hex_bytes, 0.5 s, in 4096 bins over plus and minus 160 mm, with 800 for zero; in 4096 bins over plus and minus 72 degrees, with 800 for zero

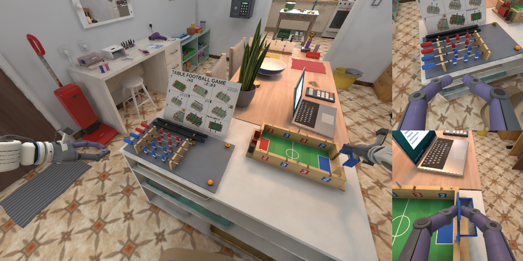R 640 503 396, 36 65 67, 89 -2 -46, 0, tips 0 -5 145, 0 8 146. L -333 444 346, 51 65 57, 75 0 -66, 15, tips 0 16 146, 0 -16 146. Base. Head 7 45. Camera 652, 0 71 71, 100 0 0

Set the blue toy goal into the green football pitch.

7A77F98557EB7FE7FFFFF800800800800800800800800800800800800E1F800800800800800800800800800800800
